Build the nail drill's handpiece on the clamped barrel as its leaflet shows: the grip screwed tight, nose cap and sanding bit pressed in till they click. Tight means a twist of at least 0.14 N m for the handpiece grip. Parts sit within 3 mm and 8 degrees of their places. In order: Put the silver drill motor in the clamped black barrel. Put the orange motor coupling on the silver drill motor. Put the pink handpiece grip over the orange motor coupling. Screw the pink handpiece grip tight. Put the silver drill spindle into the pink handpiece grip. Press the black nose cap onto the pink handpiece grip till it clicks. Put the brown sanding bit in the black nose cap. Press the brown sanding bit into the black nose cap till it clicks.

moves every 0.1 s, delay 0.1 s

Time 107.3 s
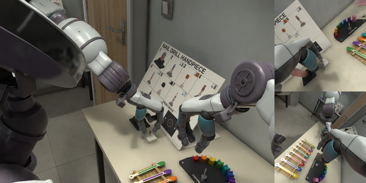C530 R539608371500600500444500583017t521539653i534577655m509577654e581567242 L515642428504600501403505476007t521462653i523423655m509446593e398537475

L499501499
hold
Lt500497500i500501500
Lt500493500i500504500
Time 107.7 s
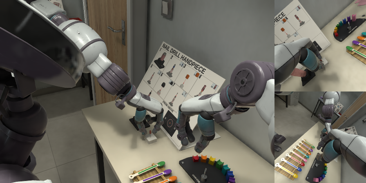C530 R539607371500600500444500583017t521539653i534577655m509577654e581567242 L515643428505600501403505475007t521462653i523423655m509446593e399538476

hold
Lt500494500i500504500
Lt500495500i500504500
Lt500495500i500504500
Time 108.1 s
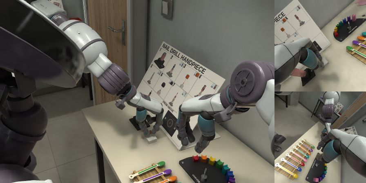C530 R539607371500600500444500583017t521539653i534577655m509577654e581567242 L515643428505600501403505475000t521454654i524427655m509446593e399538476

Lt500495500i500505500
Lt500498499i500502499m500500499
Lt501495498i501505498m500500497
Lt501493497i501507497m500501496
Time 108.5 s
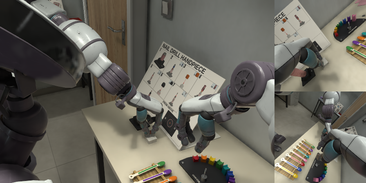C530 R539607371500600500444500583017t521539653i534577655m509577654e581567242 L515643428505600501403505475000t521452654i524429655m509445593e399538476

Lm500501496
Lt501493498m500500496
Lm500500496
Lm500500496
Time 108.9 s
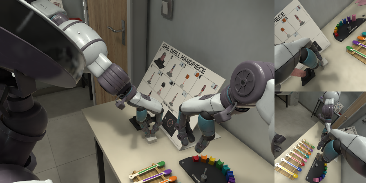C530 R539607371500600500444500583017t521539653i534577655m509577654e581567242 L515643428505600501403505475000t521451653i524429655m509446588e399538476

hold
L500499500m500500496
L500492500
L500483501m500500496
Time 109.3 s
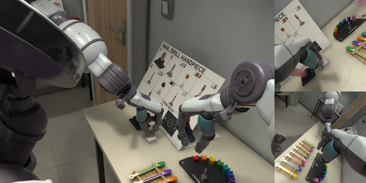C530 R539607371500600500444500583017t521539653i534577655m509577654e581567242 L515642428505600501403505475000t521451653i524429655m509446583e399538476

L499472502
L497462506m500499497
L494455517
L489452529e453493487
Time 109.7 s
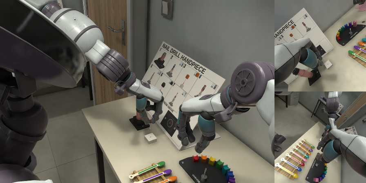C530 R539607371500600500444500583017t521539653i534577655m509577654e581567242 L514629430505600501403505476000t521451653i524429655m509445580e392531472

L486453537e449507491
L484457540e453514493
L485466539
L487476535
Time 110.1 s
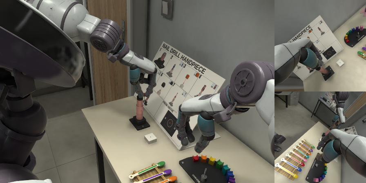C530 R539607371500600500444500583017t521539653i534577655m509577654e581567242 L507609445506600501403506476000t521451653i524429655m509445579e372533468

L493493521
L498507508
L500509501
hold
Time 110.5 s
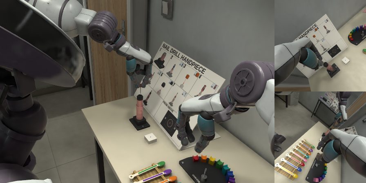C530 R539607371500600500444500583017t521539653i534577655m509577654e581567242 L505607453505600501403505476000t521451653i524429655m509445579e364539467

hold
hold
L499502500502500500500
L498503500503500501500
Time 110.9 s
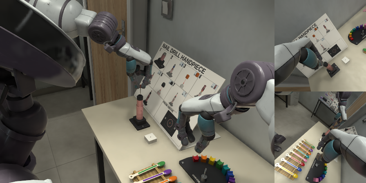C530 R539607371500600500444500583017t521539653i534577655m509577654e581567242 L505608453505600502403505476000t521451653i524429655m509445579e364539468

L499503500
L500503501
L500504501
L500504500
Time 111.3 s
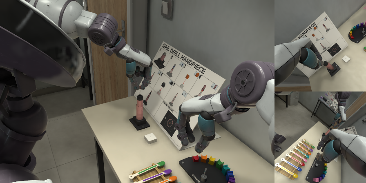C530 R539607371500600500444500583017t521539653i534577655m509577654e581567242 L504609453504600504403505476000t521451653i524429655m509445579e365539467

hold
hold
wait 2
L500502500
L500504500
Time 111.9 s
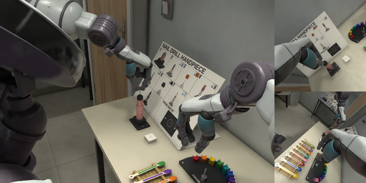C530 R539607371500600500444500583017t521539653i534577655m509577654e581567242 L504610453504600504403505476000t521451653i524429655m509445579e365539468

L500505500
L500503500
hold
hold
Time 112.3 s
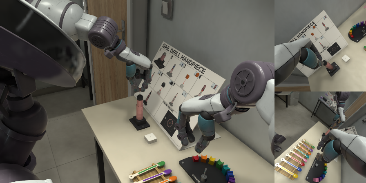C530 R539607371500600500444500583017t521539653i534577655m509577654e581567242 L504611453504600504403505476000t521451653i524429655m509445579e365539468

L500502500
L500504500t502495499i501505499m500499500
Lt500498500i500502500m500499500
Lt500501500i500499500m500501500
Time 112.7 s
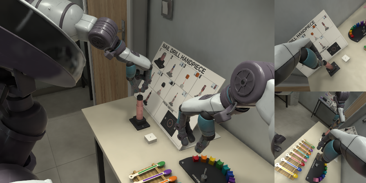C530 R539607371500600500444500583017t521539653i534577655m509577654e581567242 L504612453504600504403505476000t521451653i524429655m509444579e365539468

Lm500501500
Lt500501499i500499499
L500501500t500501500i500499500
Lt500503500i499497500
Lt500507500i499494500m500500502
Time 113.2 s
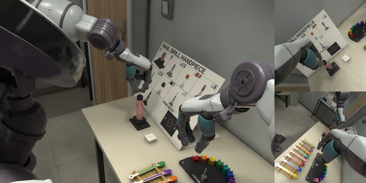C530 R539607371500600500444500583017t521539653i534577655m509577654e581567242 L504612453504600504403505476000t521453653i524427654m509445579e365540468

Li499496500m500500505
Li500498500m500503507
Li500501500m500501509
Lm500499506
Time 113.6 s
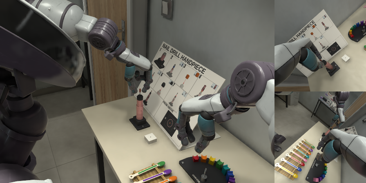C530 R539607371500600500444500583017t521539653i534577655m509577654e581567242 L504613453504600504403505476005t521459653i523423655m509446583e365540468

Lm500499503
Lm500500503
Lm500500503
L500499500
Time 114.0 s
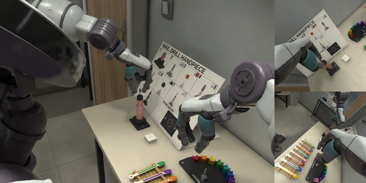C530 R539607371500600500444500583017t521539653i534577655m509577654e581567242 L504613453504600504403505476004t521460653i524424655m509447590e365540468

L500493500m500499502
L499486500499500501500
L497484499
L494486499498501502500
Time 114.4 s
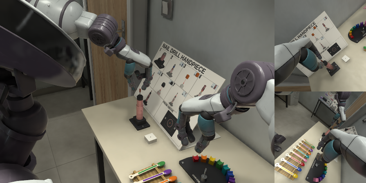C530 R539607371500600500444500583017t521539653i534577655m509577654e581567242 L504609453503600503403504476005t521460653i524424655m509446593e365539468

L492495499497500503500
L492502499498500502500
L495506499
L498507500499500501500
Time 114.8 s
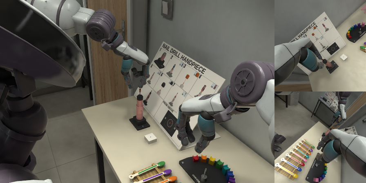C530 R539607371500600500444500583017t521539653i534577655m509577654e581567242 L500607452501600500403501476005t521460653i524424655m509446593e362540467

L500506500
L501507500
L500508501i500499501
L500509501
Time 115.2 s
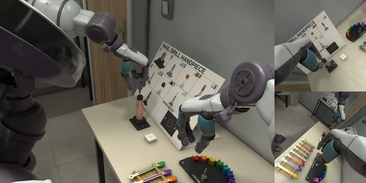C530 R539607371500600500444500583017t521539653i534577655m509577654e581567242 L501609452500600500403500476004t521460653i524425654m509446593e363541467

Li500498501
Li499497501
Li499496501
hold
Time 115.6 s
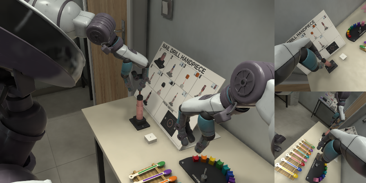C530 R539607371500600500444500583017t521539653i534577655m509577654e581567242 L501610452500600500403500476004t521460653i524426655m509446593e363541468

Li499496501
Li499495501
L500503501t501502500i499494501
L500494501t501505500i499490500
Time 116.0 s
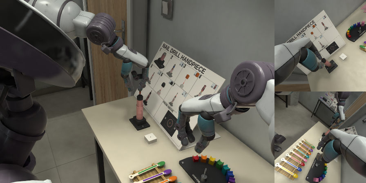C530 R539607371500600500444500583017t521539653i534577655m509577654e581567242 L501610452501600500403500476005t521460653i524424655m509446593e363541468

L498483501t500507500i498487500
L491468503i499493499
L481459506t500503500i500499500
L469460509i500504500
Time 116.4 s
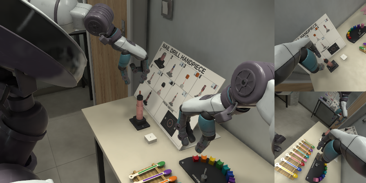C530 R540608371500600500444500583017t521539653i534577655m509577654e581567242 L498600453500600500403500476017t521466653i522413655m509445593e360541466

L462467511
L467477510i500502500
L478485508
L489492504
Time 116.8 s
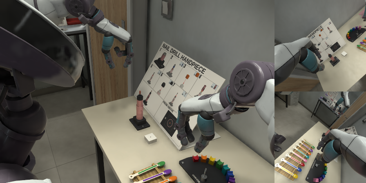C530 R539607371500600500444500583017t521539653i534577655m509577654e581567242 L483588457501600499403501476016t521467653i523416655m509445593e348560466

hold
hold
hold
hold
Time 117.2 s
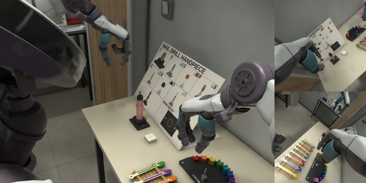C530 R539607371500600500444500583017t521539653i534577655m509577654e581567242 L482586457500600499403500476016t521467653i523416655m509445593e347564467

hold
hold
L500499501
hold
hold
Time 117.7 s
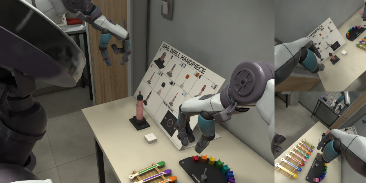C530 R539607371500600500444500583017t521539653i534577655m509577654e581567242 L482586458500600499403500476016t521467653i523416655m509445593e347564467

hold
hold
hold
hold
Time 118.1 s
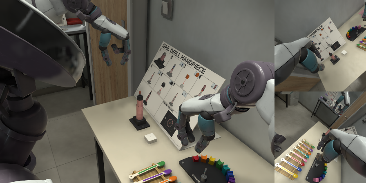C530 R539607371500600500444500583017t521539653i534577655m509577654e581567242 L482586458500600499403500476016t521467653i523416655m509445593e347564467

hold
hold
hold
hold
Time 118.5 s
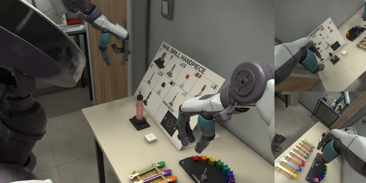C530 R539607371500600500444500583017t521539653i534577655m509577654e581567242 L482586458500600499403500476016t521467653i523416655m509445593e347564467

done
